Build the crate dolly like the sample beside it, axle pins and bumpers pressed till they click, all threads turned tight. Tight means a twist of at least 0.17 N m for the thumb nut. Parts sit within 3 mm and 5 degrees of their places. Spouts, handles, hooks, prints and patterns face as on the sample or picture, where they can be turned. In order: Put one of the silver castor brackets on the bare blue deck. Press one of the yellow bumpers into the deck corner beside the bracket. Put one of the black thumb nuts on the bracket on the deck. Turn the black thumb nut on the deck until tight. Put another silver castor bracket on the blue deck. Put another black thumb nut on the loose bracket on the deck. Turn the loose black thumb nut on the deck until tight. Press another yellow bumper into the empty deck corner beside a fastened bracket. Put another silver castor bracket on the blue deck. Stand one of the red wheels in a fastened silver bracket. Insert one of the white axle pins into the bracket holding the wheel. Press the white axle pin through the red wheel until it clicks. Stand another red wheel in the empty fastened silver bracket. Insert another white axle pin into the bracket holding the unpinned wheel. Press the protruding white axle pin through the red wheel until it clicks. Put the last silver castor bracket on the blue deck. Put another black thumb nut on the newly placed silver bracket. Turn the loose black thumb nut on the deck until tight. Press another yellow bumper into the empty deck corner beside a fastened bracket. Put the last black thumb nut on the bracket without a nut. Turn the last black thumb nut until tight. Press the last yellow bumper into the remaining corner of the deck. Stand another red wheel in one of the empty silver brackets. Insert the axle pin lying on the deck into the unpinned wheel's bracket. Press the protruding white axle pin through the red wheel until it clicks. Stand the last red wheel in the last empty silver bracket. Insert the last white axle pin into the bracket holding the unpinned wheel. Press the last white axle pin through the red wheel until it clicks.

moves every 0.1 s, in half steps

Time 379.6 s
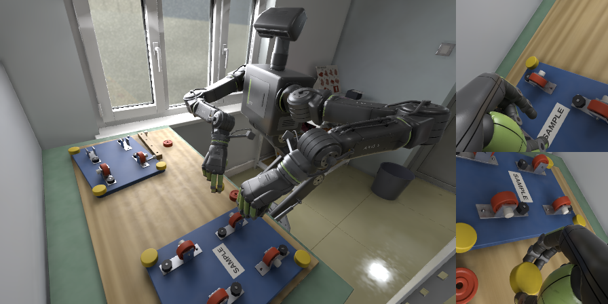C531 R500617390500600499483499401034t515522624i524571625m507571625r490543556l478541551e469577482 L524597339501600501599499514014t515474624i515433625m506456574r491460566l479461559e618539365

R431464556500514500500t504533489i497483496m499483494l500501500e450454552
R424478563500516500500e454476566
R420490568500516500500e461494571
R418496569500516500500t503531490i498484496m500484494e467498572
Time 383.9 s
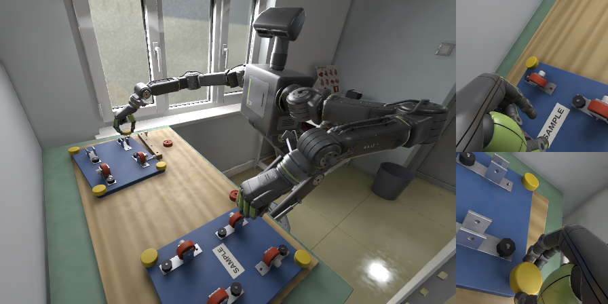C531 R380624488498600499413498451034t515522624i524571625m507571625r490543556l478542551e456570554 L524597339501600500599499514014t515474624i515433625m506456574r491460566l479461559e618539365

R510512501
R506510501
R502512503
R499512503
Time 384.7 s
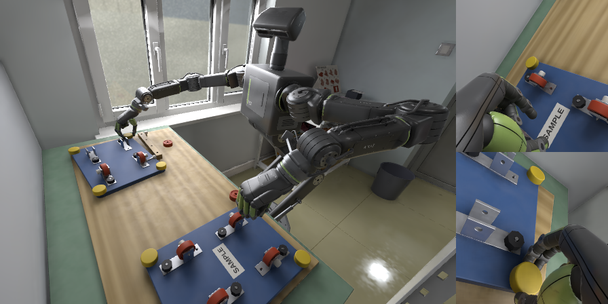C531 R381629488499600499413498451034t515522624i524571625m507571625r490543556l478542551e456573554 L524597339501600500599499514014t515474624i515433625m506456574r491460566l479461559e618539365

hold
R501504502
R501512502
R501522502t504533489i497483495m499483494
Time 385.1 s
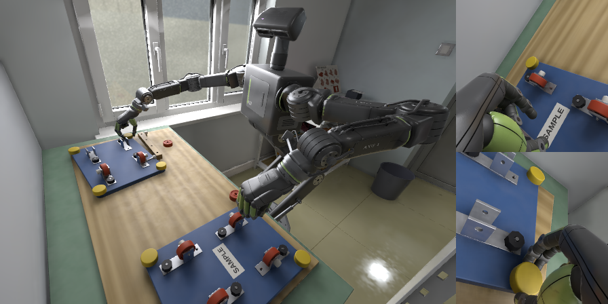C531 R380629488498600498413497451034t515522624i524571625m506570625r490543556l478542551e456573554 L524597339500600500599499514014t515474624i515433625m506456574r491460566l479461559e618539365

R502532503t505537486i497481494m499481493
R502540503t505541484i497479494m499480492
R502544503t505543482m500479492
R503544505i498480494
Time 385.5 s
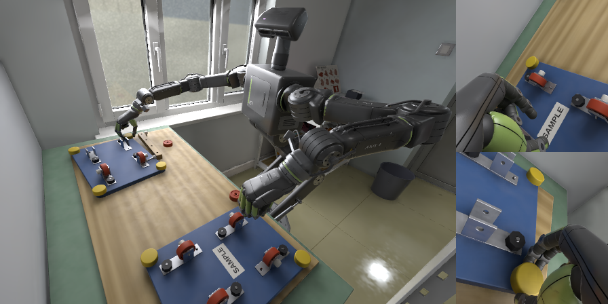C531 R380630488496600497413495451033t515522624i524570625m506569624r490543556l478542551e457574554 L525597339500600500599500514014t515474624i515433625m506456574r491460566l479461559e618539365

hold
R503536505
R505528504
R504516502
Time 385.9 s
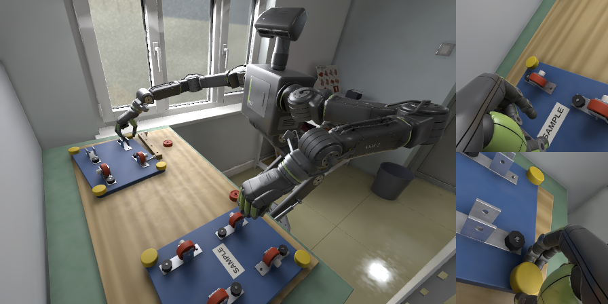C531 R380630488497600498413497451033t515522624i525570625m507570625r490543556l478542551e456574554 L524597339500600500599500514014t515474624i515433625m506456574r491460566l479461559e618539365

R504504502 L497498502
R504496502
R504490502e498488504
hold
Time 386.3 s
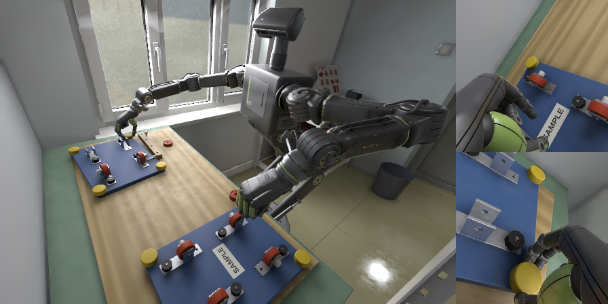C531 R380630488498600499413498451033t515522624i525570625m507570625r490543556l478542551e456573555 L524597339501600500599499514014t515474624i515433625m506456574r491460566l479461559e619539365

R503490501
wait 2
R503492501t503533488i497484495m499483493
R503494501t501512498i499494499m500494498
R503496501500500500500t500499500i500501500m500501500
R501498502t500497500i500503500m500503500
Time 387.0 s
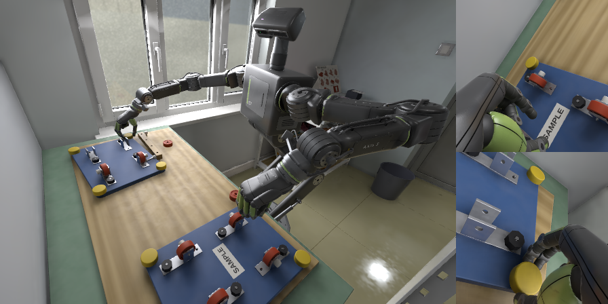C531 R381629488498600499413498451037t515521624i525573625m507572625r490543556l478542551e456572555 L524597339501600500599499514014t515474624i515433625m506456574r491460566l479461559e619539365

Rt500495500i500504500m500504500
R501496502t500489500i499511500m500510500r500498504l501498502
R501488502t500492500m500510500l500499503
R501478502t500496500i499503500m500504500r500498507l501498506
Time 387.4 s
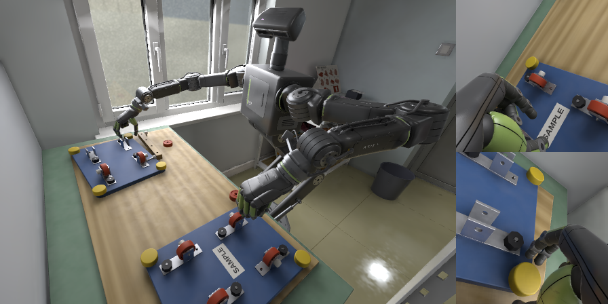C531 R381628488498600499413498451056t515512624i524583625m507583625r490541559l478540553e456572555 L524597339501600500599499514014t515474624i515433625m506456574r491460566l479461559e619539365

R501470502t500501500r500500504
R501468502r500500502l501500502
R499468503m500499500r500500502l500500502
R501472502
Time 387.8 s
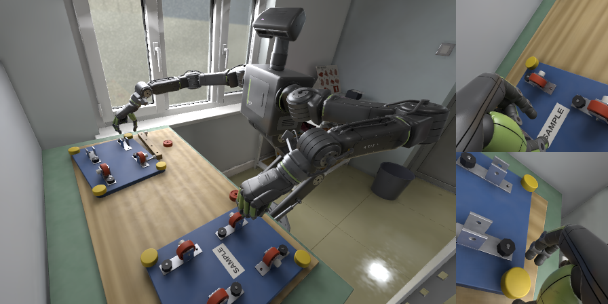C531 R381622488498600499413498451053t515513624i524581625m507581626r490541563l478539558e456570556 L524597339501600500599499514014t515474624i515433625m506456574r491460566l479461559e619539365

R501484502r500500502
Rr500500502l501500501
Rl501500501
R501498502r500499501
hold
Rt500498501i499504501m499495498
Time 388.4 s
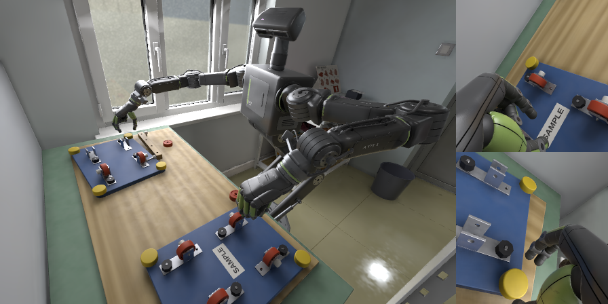C531 R381621488498600499413498451053t515513624i524581626m507581625r490540566l479539559e456569556 L524597339501600500599499514014t515474624i515433625m506456574r491460566l479461559e619539365

Rt500490501i497512501m498482489
Rt500482500i495519500m499469471
Rt500479498i494519498m500470458
Ri494512497m502485465
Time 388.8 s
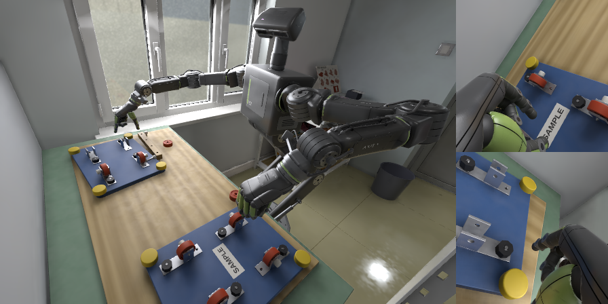C531 R381621488498600499413498451067t515492624i518603625m506546588r490540566l479539559e456569556 L524597339501600500599499514014t515474624i515433625m506456574r491460566l479461559e619539365

Rt500492498m501495480
Rm500499492
hold
R504496502t500505501i500494501
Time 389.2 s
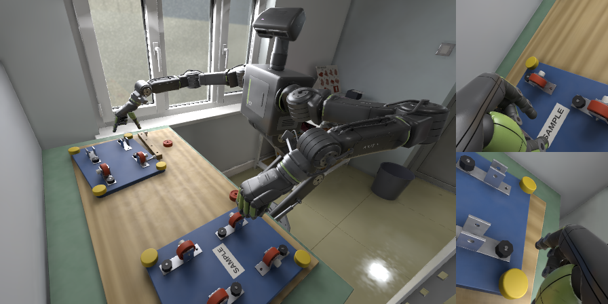C531 R381621488498600499413498451072t515488623i515605624m506544575r490540566l479539559e456569556 L524597339501600500599499514014t515474624i515433625m506456574r491460566l479461559e619539365

R510488501496498498500t500512502i500489502
R519480500494494494500t500515501i500487501
R529474501491488489500t500512500i500487500
R540472501489482486500t500510500i500490500
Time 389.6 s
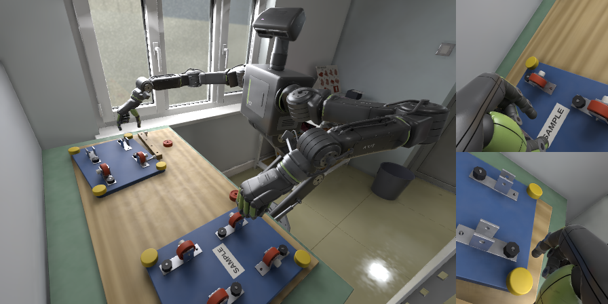C531 R385617488503600495415500447049t515503625i515590625m506544575r490540566l479539559e457568558 L524597339501600500599499514014t515474624i515433625m506456574r491460566l479461559e619539365

R548476501485480483500t500510500i500489500m500500499r500500499
R556480499484478482500t500503500i500498500r501500500
R558488499483476480500t501513499i501487499m500500498r500500499l500500499
R558494499482476478500t500498500i500503500m501500500r500500501l500500501
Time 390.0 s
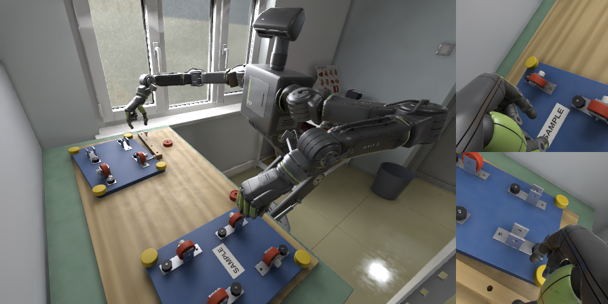C531 R398613487520597485427504431031t516515624i516577625m506544573r490540565l479539559e460568564 L524597339501600500599499514014t515474624i515433625m506456574r491460566l479461559e619539365

R557498498482476478500m500500501l500500501
R557502498483476480500e511510514
R557504498483476480500e509510511
R557506498482476478500e510516508
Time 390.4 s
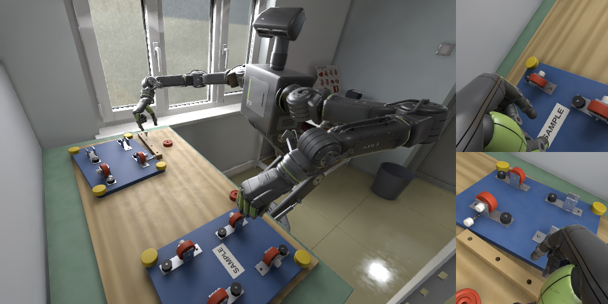C531 R412614486538590478442505419041t515509625i515585626m506544574r490540566l479539560e462571567 L524597339501600500599499514014t515474624i515433625m506456574r491460566l479461559e618539365

R557516498482476478500e509524504
R556526499483476480500e507524500
R550530497484478482500
R543532497488482484500
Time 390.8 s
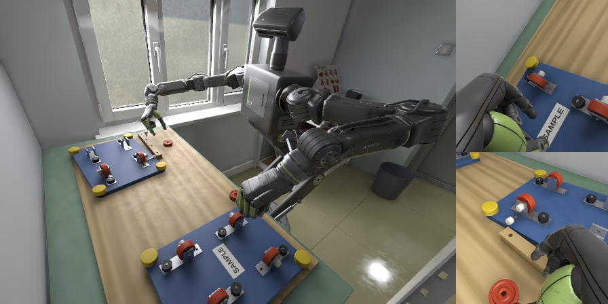C531 R424619486554581476457501410041t515509625i515585626m506544574r490540566l479539560e464576568 L524597339501600500599499514014t515474624i515433625m506456574r491460566l479461559e618539365

R532530499490486487500
R523524500493490493500
R513512502497496495500
R504502500499498498500
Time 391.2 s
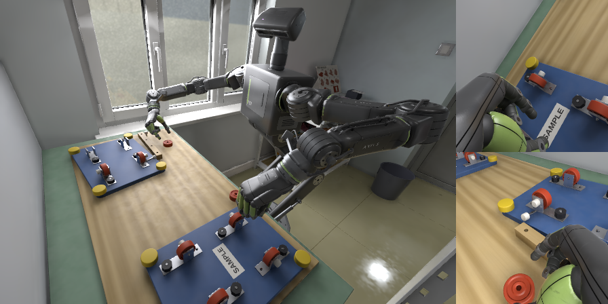C531 R428623485560576476462500407041t515509625i515585626m506544574r490540566l479539560e464580567 L524597339501600500599499514014t515474624i515433625m506456574r491460566l479461559e618539365

hold
hold
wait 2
R503506501
R507516500
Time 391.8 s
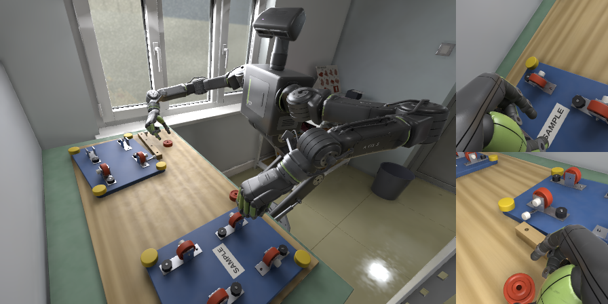C531 R428624485560577476463500407041t515509625i515585626m506544574r490540566l479539560e464580566 L524597339501600500599499514014t515474624i515433625m506456574r491460566l479461559e619539365

R511526498
R512530497
R512530497
R512528497
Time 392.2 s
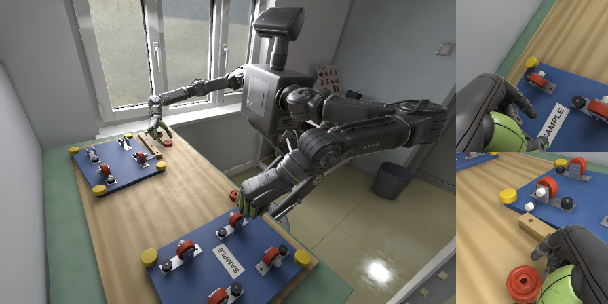C531 R431631484560577476463500407041t515509625i515585626m506544574r490540566l479539560e466583566 L524597339501600500599499514014t515474624i515433625m506456574r491460566l479461559e619539365

R508522498
R506514499
R503506501
hold
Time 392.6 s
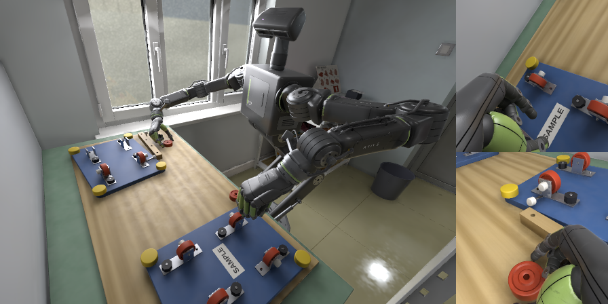C531 R432634484560577476463500407041t515509625i515585626m506544574r490540566l479539560e466585566 L524597339501600500599499514014t515474624i515433625m506456574r491460566l479461559e619539365

hold
Rt500505500i500495500
hold
Ri500495500
Rt500503500i500495500
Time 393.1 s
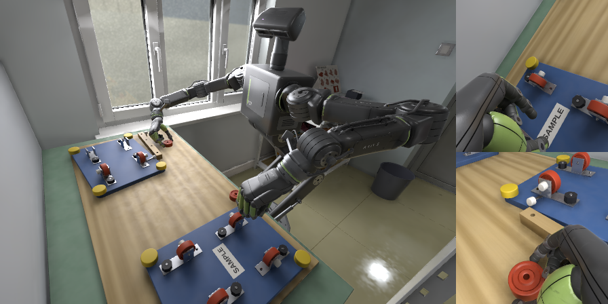C531 R432634484560577476463500407033t515513625i515579626m506544574r490540566l479539560e466585566 L524597339501600500599499514014t515474624i515433625m506456574r491460566l479461559e619539365

Rt500503500i500495500
Rt500503500i500495500
Rt500504500i500495500
Rt500501500i500498500
Rt500507499i500493499m500500499r500500498l500500499
Rt501514498i501486497m500500497r500500497l501500497
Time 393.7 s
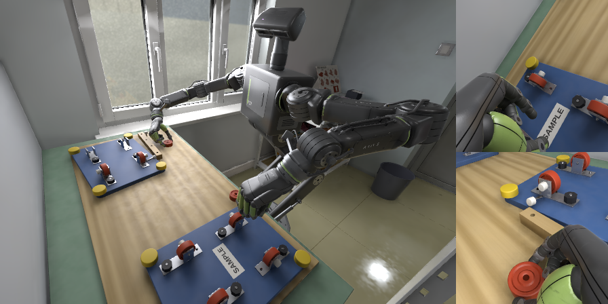C531 R432634484560577476463500407028t515516625i515575626m506544574r490540565l478539559e466585566 L524597339501600500599499514014t515474624i515433625m506456574r491460566l479461559e619539365

Rt501518497i502483496r500500497
Rm500500497r500500497l501501497
Rt501519496i502482496m500500497r500500497l501500497
Rm500500497r500500497l500500498
Rm500500497r500500497l500500498
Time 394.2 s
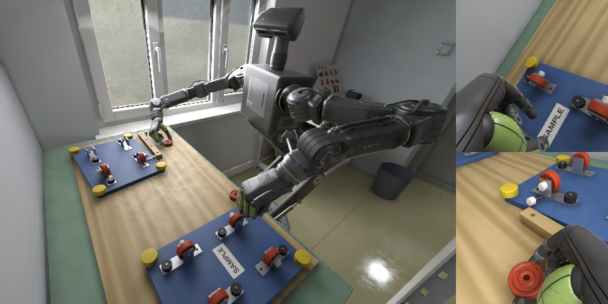C531 R432634484560577476463500407027t515517624i515574625m506544569r490540561l479540555e466585566 L524597339501600500599499514014t515474624i515433625m506456574r491460566l479461559e619539365

hold
R500488500m501500497r500501497l500501498
R500474500
R498462501499498503500t502518497m500500497l500501498
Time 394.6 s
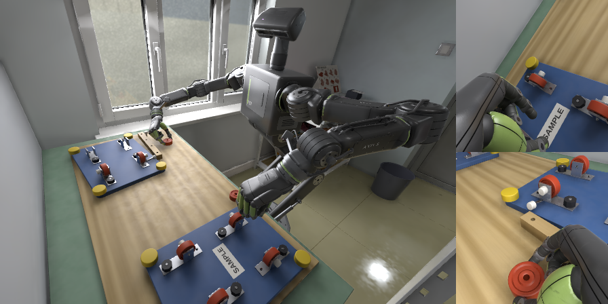C531 R432630484559577476463500407027t515517624i515574625m507544566r490541558l479541553e466584566 L524597339501600500599499514014t515474624i515433625m506456574r491460566l479461559e619539365

R494456499500496507500
R491450496498494513500m500501498r500501499
R485448495495490519500
R479450492494486525500e488476496
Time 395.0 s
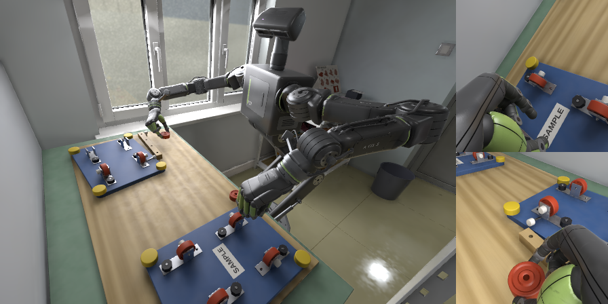C531 R429620483552583478469494405027t515517624i515574625m507545563r490541557l478541552e465580567 L524597339501600500599499514014t515474624i515433625m506456574r491460566l479461559e619539365

R475452490493484528500r499501499l500501499
R474456488493482530500
R474460488494482532500
R472464489493482535500
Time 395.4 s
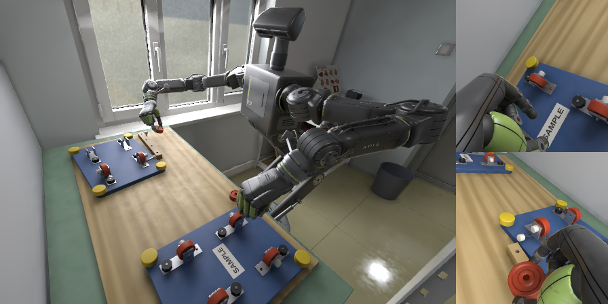C531 R422612480534592479485484403027t515517624i515574625m507545563r490542556l478542551e462576565 L524597339501600500599499514014t515474624i515433625m506456574r491460566l479461559e618539365

R472468489493482535500
R473476491494482532500
R474480488494482532500
R474490488492482533500
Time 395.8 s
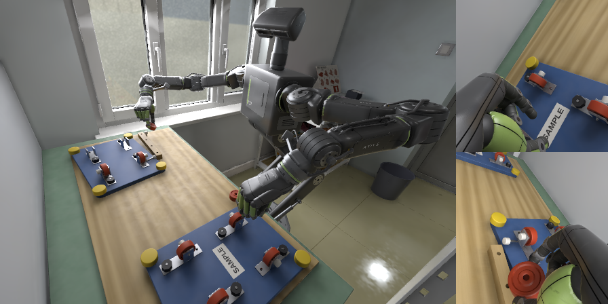C531 R415607477513597478503477403027t515517624i515574625m507545563r490542556l478542551e460575561 L524597339501600500599499514014t515474624i515433625m506456574r491460566l479461559e618539365

R473494491493482535500
R473498491493482535500
R473498491494482532500
R474500492494482532500
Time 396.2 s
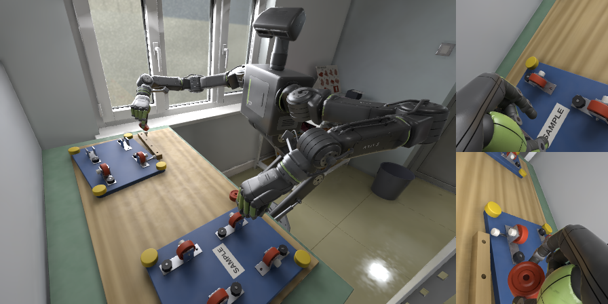C531 R408607474492596473523476406027t515517624i515574625m507545563r490542556l478542551e459576558 L524597339501600500599499514014t515474624i515433625m506456574r491460566l479461559e619539365

R473500491493480535500
R473500491493482535500e496502490
R474500492494482532500e496500490
R474498492494482532500e497504488
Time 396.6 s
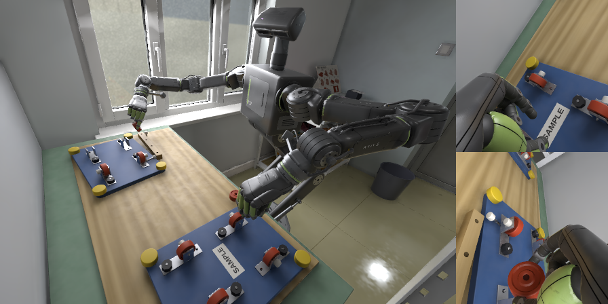C531 R401607472473590466542479411027t515517624i515574625m507545563r490542556l478542551e458577556 L524597339501600500599499514014t515474624i515433625m506456574r491460566l479461559e619539365

R473500491492482533500e497508488
R471502492493482535500
R471506492493482535500
R473510491492482533500
